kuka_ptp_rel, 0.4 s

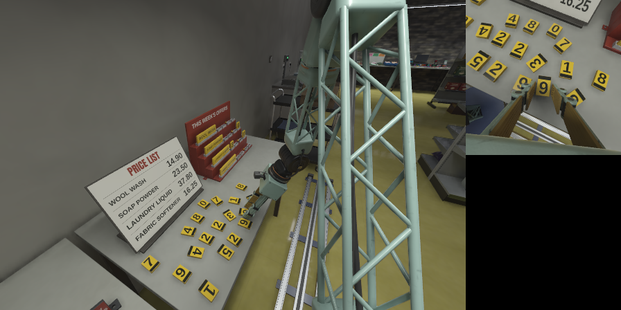R joints 28 33 137 74 27 -156, 567 -121 30, 24 37 -90, 84 -55 0, 46. Torso joints 38. Base. Head -23 32. Camera 62 175 689, 78 -33 -53, -39 -92 0

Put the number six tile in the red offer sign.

PTP_REL {A1 0.01, A2 -0.34, A3 -0.01, A4 -0.62, A5 0.12, A6 0.69}
GRIP(36.5)
